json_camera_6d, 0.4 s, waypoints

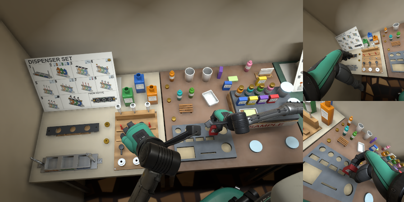R 283 117 988, -1 63 78, -6 -78 63, 14, tips 15 33 123, 24 62 125, 6 62 125, -10 43 56, -22 41 51. L -16 129 655, 5 50 87, 53 72 -45, 96, tips 15 12 123, 21 -106 124, 4 -106 125, -13 -107 122, -28 -104 102. Base. Camera 1056, -6 -50 -87
{"right": {"position": [0.283, 0.117, 0.988], "rotation": [-0.998, 0.039, -0.048, -0.061, -0.778, 0.625], "gripper": 0.014, "thumb": [0.015, 0.033, 0.123], "index": [0.024, 0.062, 0.125], "middle": [0.006, 0.062, 0.125], "ring": [-0.010, 0.043, 0.056], "little": [-0.022, 0.041, 0.051]}, "left": {"position": [-0.016, 0.129, 0.655], "rotation": [0.844, -0.485, 0.230, 0.534, 0.718, -0.446], "gripper": 0.096, "thumb": [0.015, 0.012, 0.123], "index": [0.021, -0.106, 0.124], "middle": [0.004, -0.106, 0.125], "ring": [-0.013, -0.107, 0.122], "little": [-0.028, -0.104, 0.102]}, "base": [0.000, 0.000, 0.000]}

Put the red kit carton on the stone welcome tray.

{"right": {"position": [0.278, 0.143, 1.011], "rotation": [-0.998, 0.035, -0.053, -0.061, -0.773, 0.631], "gripper": 0.000, "thumb": [0.016, 0.042, 0.120], "index": [0.023, 0.058, 0.123], "middle": [0.006, 0.056, 0.123], "ring": [-0.010, 0.044, 0.055], "little": [-0.021, 0.041, 0.051]}, "left": {"position": [-0.016, 0.128, 0.655], "rotation": [0.844, -0.485, 0.230, 0.534, 0.718, -0.446], "gripper": 0.096, "thumb": [0.015, 0.012, 0.123], "index": [0.021, -0.106, 0.124], "middle": [0.004, -0.106, 0.125], "ring": [-0.013, -0.107, 0.122], "little": [-0.028, -0.104, 0.102]}, "base": [0.000, 0.000, 0.000]}
